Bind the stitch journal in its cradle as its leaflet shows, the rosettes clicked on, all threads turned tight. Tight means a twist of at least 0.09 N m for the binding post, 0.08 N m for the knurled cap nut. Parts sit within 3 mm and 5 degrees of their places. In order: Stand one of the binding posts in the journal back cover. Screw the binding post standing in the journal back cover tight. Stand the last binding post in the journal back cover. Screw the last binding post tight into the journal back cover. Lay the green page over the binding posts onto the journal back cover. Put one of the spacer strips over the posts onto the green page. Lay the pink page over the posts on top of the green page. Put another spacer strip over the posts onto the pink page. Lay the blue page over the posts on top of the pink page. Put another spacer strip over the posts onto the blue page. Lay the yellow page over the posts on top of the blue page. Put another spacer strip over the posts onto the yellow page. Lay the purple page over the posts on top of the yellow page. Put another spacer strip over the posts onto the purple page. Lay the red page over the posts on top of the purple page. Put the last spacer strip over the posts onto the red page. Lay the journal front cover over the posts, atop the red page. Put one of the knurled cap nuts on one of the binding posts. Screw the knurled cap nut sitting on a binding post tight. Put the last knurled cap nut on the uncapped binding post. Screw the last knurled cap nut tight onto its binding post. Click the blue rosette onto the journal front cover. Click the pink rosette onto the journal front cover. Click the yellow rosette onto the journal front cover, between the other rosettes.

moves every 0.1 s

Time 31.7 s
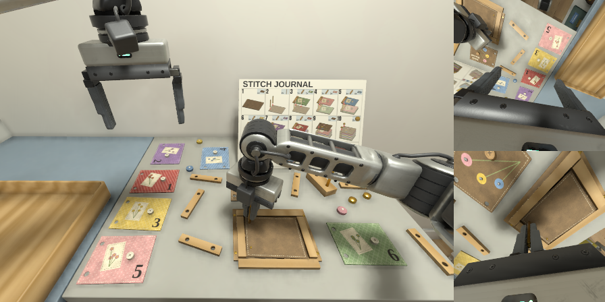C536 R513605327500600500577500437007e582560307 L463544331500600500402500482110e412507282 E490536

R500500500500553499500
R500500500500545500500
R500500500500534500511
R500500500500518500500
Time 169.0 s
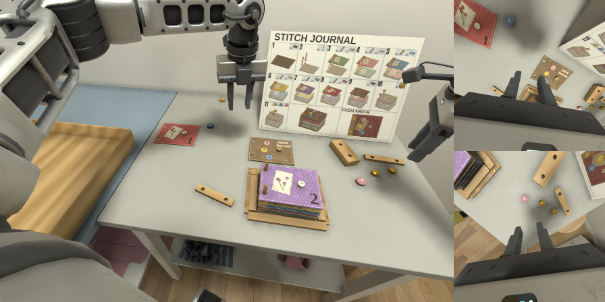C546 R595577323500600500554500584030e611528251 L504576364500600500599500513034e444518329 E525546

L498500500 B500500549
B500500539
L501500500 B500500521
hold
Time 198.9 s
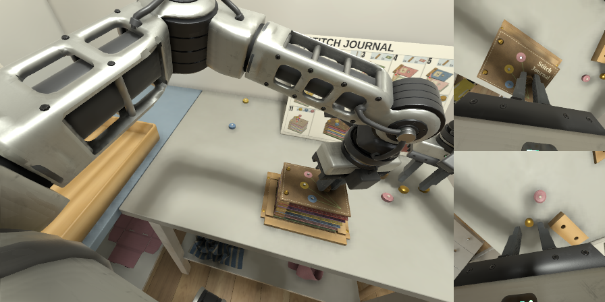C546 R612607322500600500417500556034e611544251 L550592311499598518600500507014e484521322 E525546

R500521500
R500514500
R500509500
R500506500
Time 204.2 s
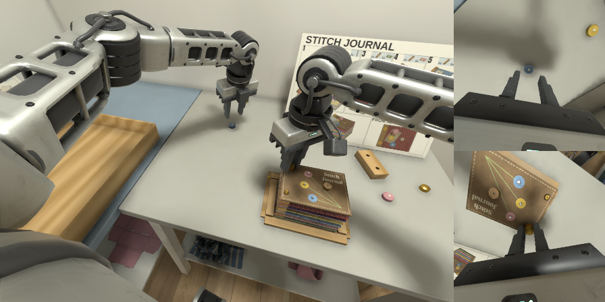C546 R533590323500600500407500464018e587537274 L503600387493598516590499544038e453531332 E525546

R500501500500541500500
R500501500500550500500
R500501500500555500500
R500501500500556500500
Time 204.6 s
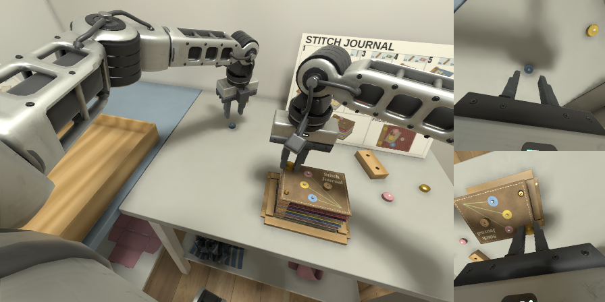C546 R533590323500600500407500537018e586537274 L503600387493598516590499544038e453531332 E525546

R500501500500556500500
R500501500500555500500
R500501500500555500500
R500501500500556500500
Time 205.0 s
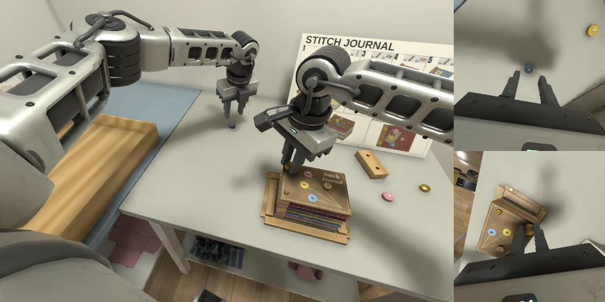C546 R533590323500600500465500594018e586538274 L503600387493598516590499544038e453531332 E525546

R500501500500556500500
R500501500500556500500
R500501500500555500500
R500501500500555500500
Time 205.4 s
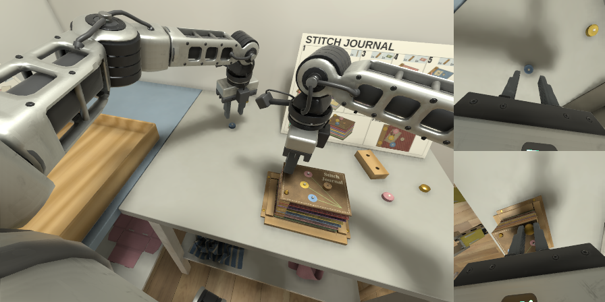C546 R533590323500600500545500589018e586539274 L503600387493598516590499544038e453531332 E525546

R500501500500556500500
R500501500500556500500
R500501500500555500500
R501501500500555500500
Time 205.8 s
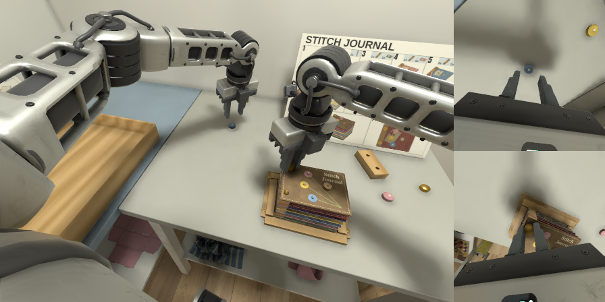C546 R533591323500600500596500527018e586539274 L503600387493598516590499544038e453531332 E525546

R501501500500556500500
R500501500500556499500
R500501500500556499500
R500501500500555500500
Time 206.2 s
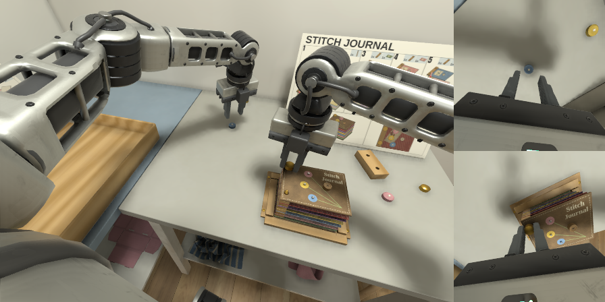C546 R533591323500600500584500446018e586540274 L503600387493598516590499544038e453531332 E525546

R501501500500555500500
R501501500500556500500
R500501500500556500500
R500501500500554500500
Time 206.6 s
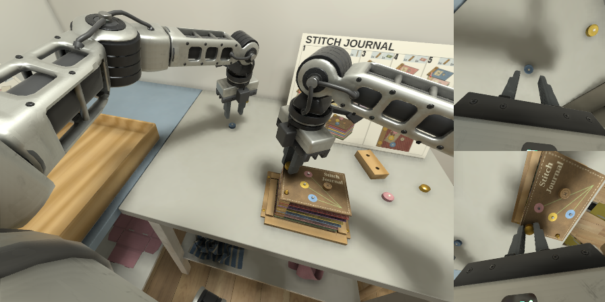C546 R533591323500600500518500402018e586542274 L503600387493598516590499544038e453531332 E525546

R500501500500545500500
R500501500500534500511
R500501500500519500500
hold
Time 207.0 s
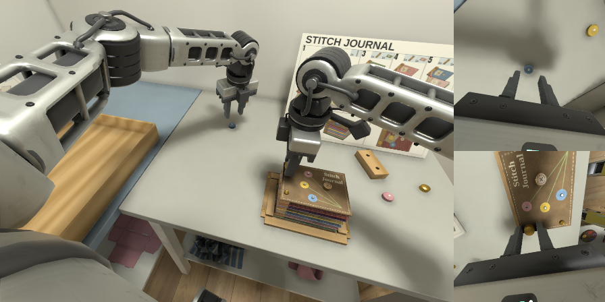C546 R533591323500600500476500403029e586543274 L503600387493598516590499544038e453531332 E525546

hold
hold
hold
R500499500500487500500
R500499500500473500500
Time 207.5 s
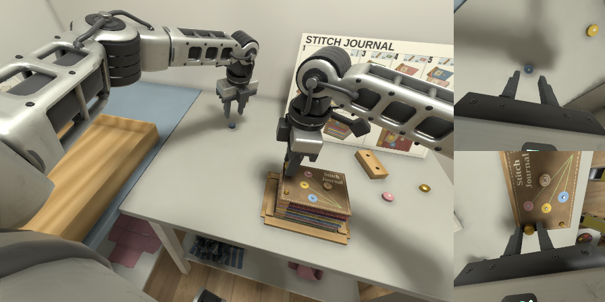C546 R533591323500600500489500401029e586543274 L503600387493598516590499544038e453531332 E525546

R500500500500460500500
R500500500500450500500
R501500500500446500500
R501500500500445500500
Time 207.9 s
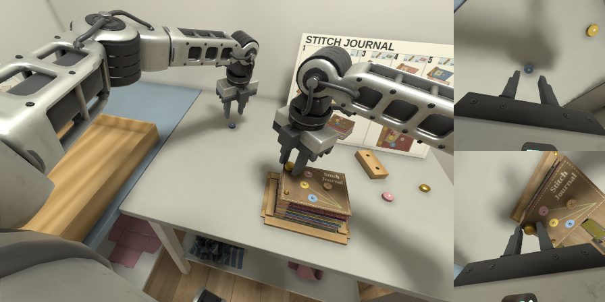C546 R533591323500600500559500419029e586541274 L503600387493598516590499544038e453531332 E525546

R500500500500444500500
R500500500500444500500
R500500500500445500500
R500500500500445500500
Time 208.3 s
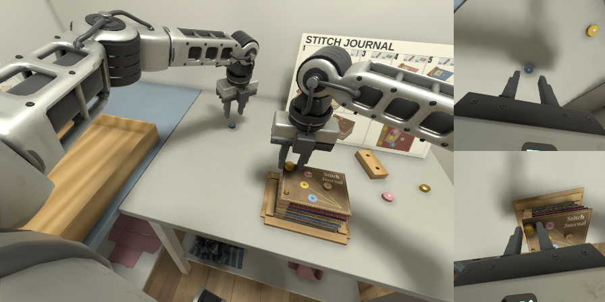C546 R533591323500600500599500489029e586540274 L503600387493598516590499544038e453531332 E525546

R500500500500445500500
R500500500500445500500
R500500500500445500500
R500499500500444500500
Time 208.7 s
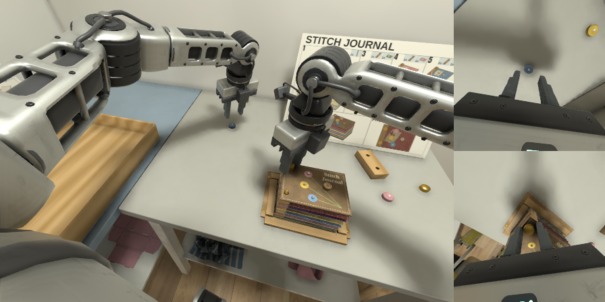C546 R533591323500600500575500566029e586539274 L503600387493598516590499544038e453531332 E525546

R500499500500444500500
R500500500500445500500
R500501500500445500500
R500500500500445500500
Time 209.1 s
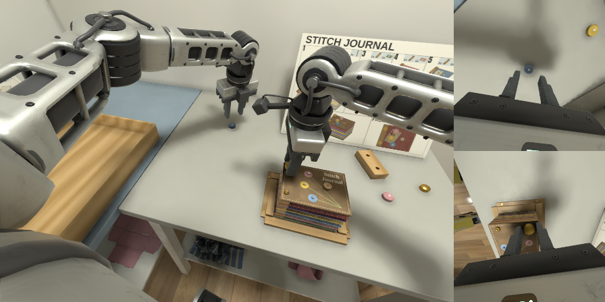C546 R533591323500600500503500600029e587538274 L503600387493598516590499544038e453531332 E525546

R500500500500445500500
R500500500500445500500
R500500500500445500500
R500499500500444500500
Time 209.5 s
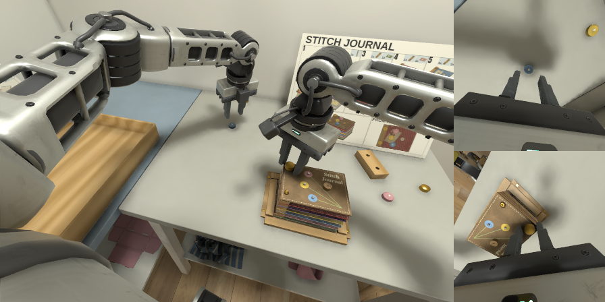C546 R533590323500600500428500570029e587537274 L503600387493598516590499544038e453531332 E525546

R500500500500444500500
R500500500500445500500
R500500500500445500500
R500500500500446500500
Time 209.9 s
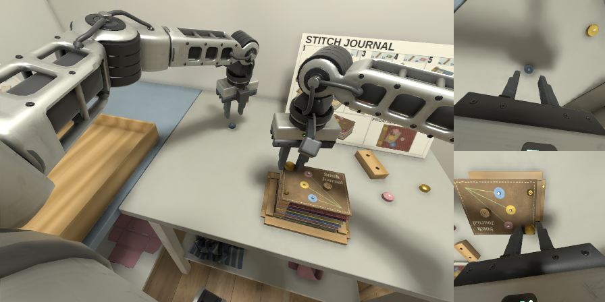C546 R533590323499600500400499494029e587537274 L503600387493598516590499544038e453531332 E525546

R500500500500455500500
R500500501500467499484
R500500500500482499500
R500500500500494500500
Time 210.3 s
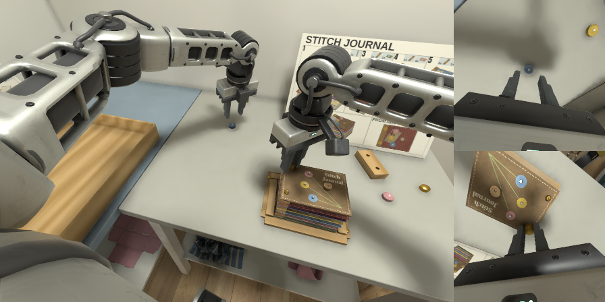C546 R533590323500600500411500455019e587536274 L503600387493598516590499544038e453531332 E525546

hold
R500500500500502500492
R500500500500513500500
R500500500500526500500
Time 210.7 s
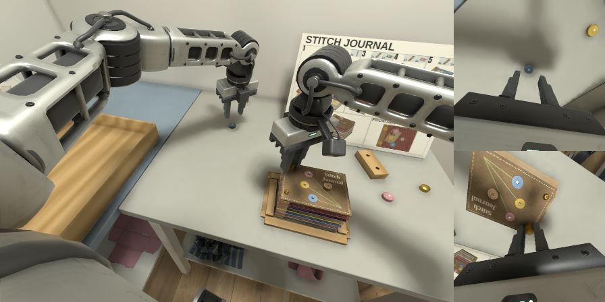C546 R533590323500600500406500467019e587536274 L503600387493598516590499544038e453531332 E525546

R500500500500540500500
R500500500500550500500
R500500500500554500500
R500500500500555500500
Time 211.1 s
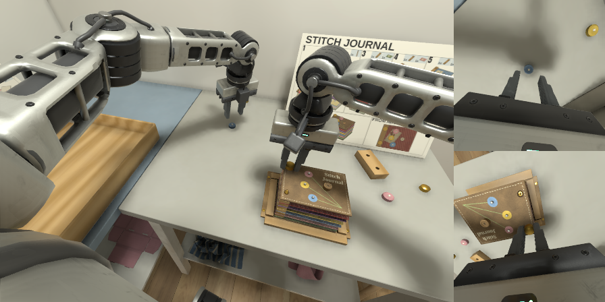C546 R533590323500600500408500539019e587537274 L503600387493598516590499544038e453531332 E525546

R500500500500555500500
R500500500500555500500
R500500500500555500500
R500500500501556500500
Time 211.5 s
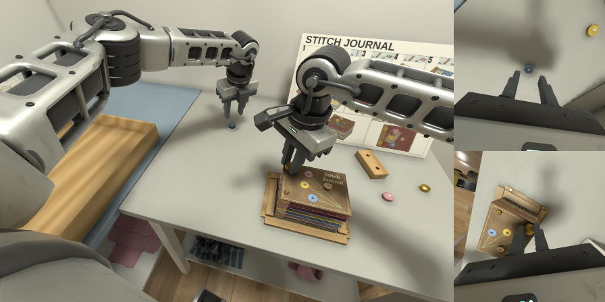C546 R533590323500600500466500594019e586537274 L503600387493598516590499544038e453531332 E525546

R500500500501556500500
R500500500500555500500
R500500500500555500500
R500500500501555500500
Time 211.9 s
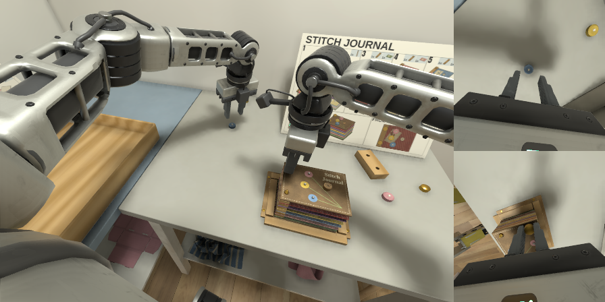C546 R533590323500600500546500589019e586538274 L503600387493598516590499544038e453531332 E525546

R500500500500555500500
R500500500500556500500
R500499500500556500500
R500499500500555500500
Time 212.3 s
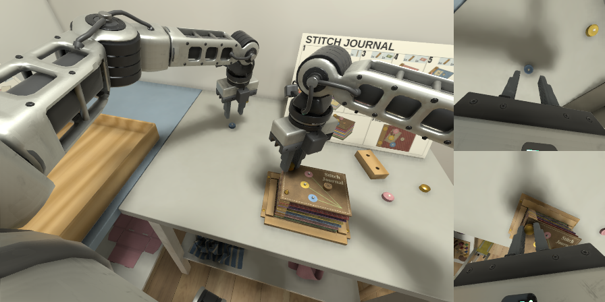C546 R533590323500600500597500526019e586538274 L503600387493598516590499544038e453531332 E525546

R500500500500555500500
R500499500500555499500
R500499500500555499500e499505500
R500499500500556500500
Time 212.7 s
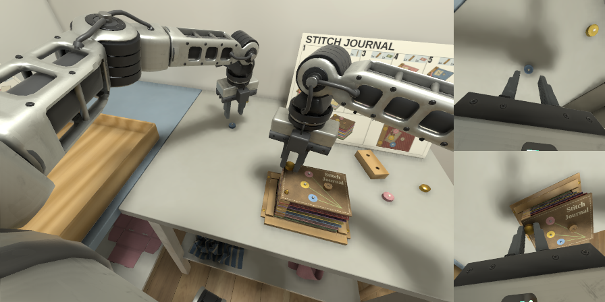C546 R533590323500600500584500446019e586540274 L503600387493598516590500544038e453531332 E525546

R500499500500556500500
R500499500500555500500 L500500500
R500499500500555500500
R500499500500554500500
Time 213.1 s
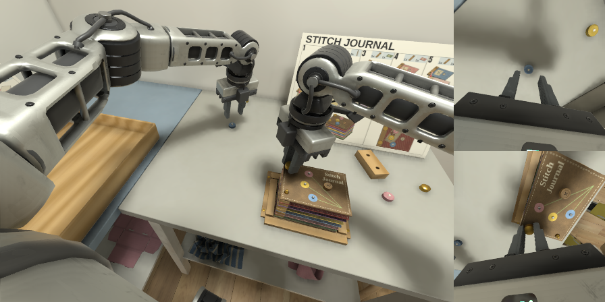C546 R533590323500600500518500402019e586541274 L503600387493598516590499544038e453531332 E525546

R500499500500545500500
R500499500500533500510
R500499500500519500500
hold
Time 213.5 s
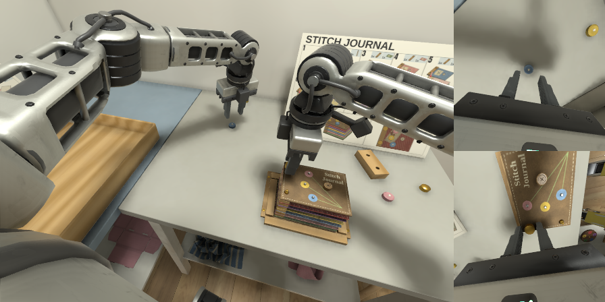C546 R533590323500600500476500403029e586542274 L503600387493598516590499544038e453531332 E525546

hold
hold
hold
R500501500500487500500
R500501500500473500500
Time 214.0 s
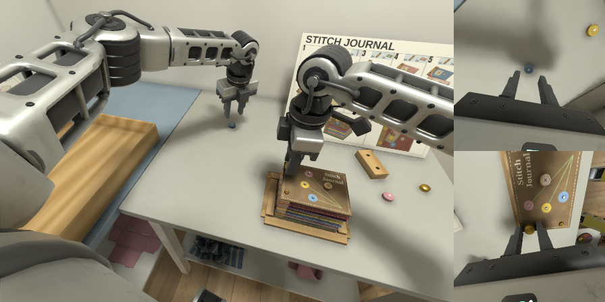C546 R533590323500600500489500401029e586542274 L503600387493598516590499544038e453531332 E525546

R500500500500460500500
R500499500500450500500
R500500500500445500500
R500500500500445500500
